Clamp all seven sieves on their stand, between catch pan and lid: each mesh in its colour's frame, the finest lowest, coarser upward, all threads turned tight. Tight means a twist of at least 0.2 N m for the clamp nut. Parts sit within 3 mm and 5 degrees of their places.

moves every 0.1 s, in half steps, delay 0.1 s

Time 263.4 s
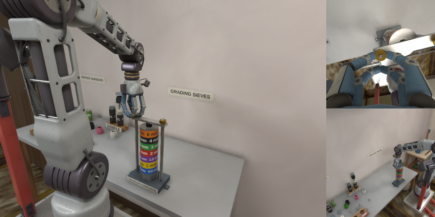C518 R471563431500600500571500430019t517483646i518518646m482504642r482495642e441473346

R496500502500514500500i498456471
R496500502502514501500i498455471
R500500500500500500500i498456471
Ri498455471
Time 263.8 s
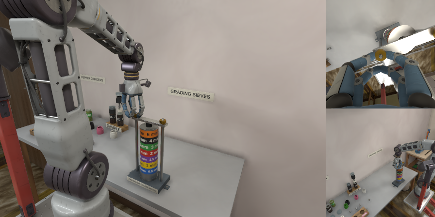C518 R471563431500600500564500423019t517483646i518518646m482504642r482495642e441473346

Ri498456471
Ri498456471
Rt502530484i498456471
Rt501526487i498461476m500474482r500526482
R500500500500500500500t501511496i499482493m500488494r500512494
Rt499500500i500499500m500499500r500501500
Rt500499500i500501500m500501500r500499500
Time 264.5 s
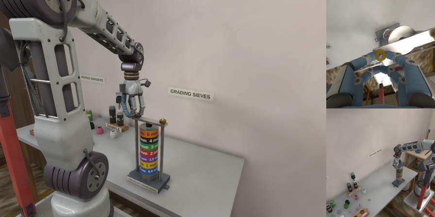C518 R471563431501600500567499426019t517482646i518518646m482505642r482495642e441473346

hold
Rt500500499m500500499r500500499
Rt500498500i500501500m500501500r500499500
Rt501494500i500505500m500508501r500492501
Rt501489501i500510500m500517503r500484503
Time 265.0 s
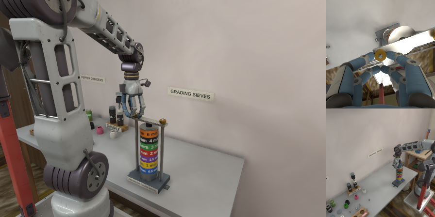C518 R471564431501600500567499425026t517479646i518521647m482507643r482492643e441473346

Rt501488500i500511499m500521503r500480503
Rt501490501i500510500m500519503r500482503
R500488500t501495500i500506500m500513501r500488501
R500476500t500499500r500493501
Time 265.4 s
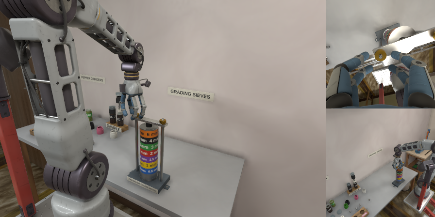C518 R471563431501600500567499425051t518466647i518533646m482529646r482471646e441473346

R498464499m500503500
R498456496
R492446486r500499500
R486438476
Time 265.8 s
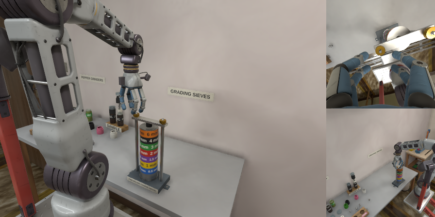C518 R471555430501600500567499425053t518465647i518534647m482534646r482466647e441473344

R483434469
R483438469
R485450473
R489466482
